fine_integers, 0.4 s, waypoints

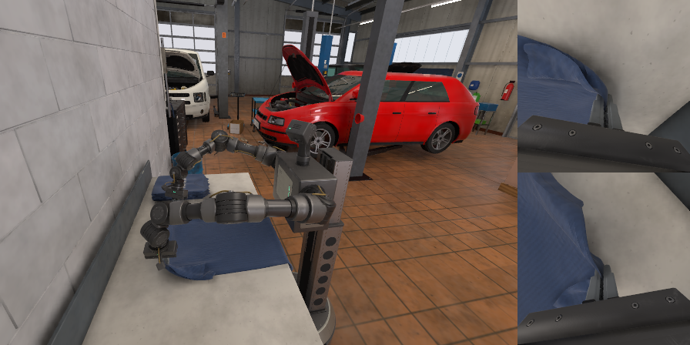R 682 -176 67, 16 29 -94, 87 -49 0, 3. L 682 207 68, -2 -33 -94, 100 -8 1, 3. Base. Camera 506 1004 805, -21 -89 -40, -98 21 4
68178,-17576,6658,-25337,-14814,-4379,262,68176,20668,6799,21225,19603,-3539,331,0,0,0

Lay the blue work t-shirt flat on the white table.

69347,-17503,6002,-23861,-17019,-3941,0,69909,20633,6141,21087,19906,-3370,600,-13,0,-14
